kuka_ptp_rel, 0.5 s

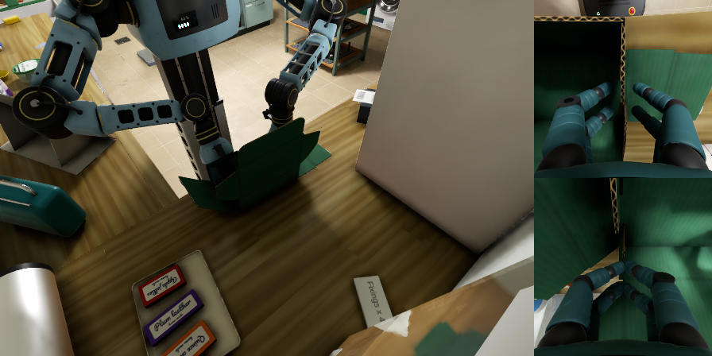R joints 50 52 -85 123 -160 74 173, 458 -165 89, 57 -2 -82, 4 100 0, 0, tips 18 -4 129, 19 7 131, -19 5 131, -19 -6 131. L joints 66 22 -95 91 -113 77 158, 426 41 44, 0 0 -100, 7 100 0, 25, tips 19 21 131, 19 -21 131, -19 -20 131, -19 21 131. Torso joints 885. Base. Camera 902 -349 656, -54 36 -76, 62 78 -6

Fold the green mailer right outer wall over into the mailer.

R: SET_thumb({thumb_x 0.2, thumb_y -3.8, thumb_z 1.7})
R: SET_index({index_x 0.0, index_y 5.9, index_z 3.9})
R: SET_middle({middle_x 0.0, middle_y 6.2, middle_z 3.8})
R: SET_ring({ring_x 0.0, ring_y -5.9, ring_z 3.0})
L: GRIP(10.6)
L: SET_thumb({thumb_x 0.0, thumb_y -7.0, thumb_z -1.0})
L: SET_index({index_x 0.0, index_y 8.9, index_z -1.7})
L: SET_middle({middle_x 0.0, middle_y 9.0, middle_z -1.7})
L: SET_ring({ring_x 0.0, ring_y -8.7, ring_z -1.2})
